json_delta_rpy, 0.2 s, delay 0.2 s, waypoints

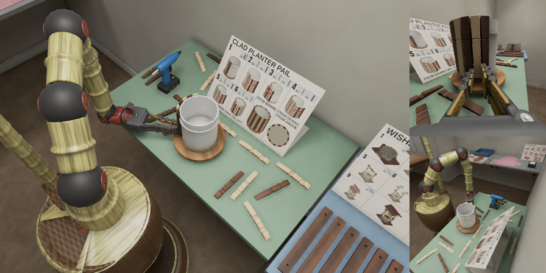R 421 75 69, 51 -86 -1, -86 -51 0, 18. Base. Camera 23 -472 1001, 40 38 -83, 69 -72 0

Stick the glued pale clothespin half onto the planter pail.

{"arm": {"position": {"x": 0.9, "y": -1.6, "z": 0.0}, "rotation": {"roll": 0.0, "pitch": 0.0, "yaw": -0.1}, "grip": 0.12}, "base": {"forward": 0.1, "left": -0.3, "turn_left": 0.0}}
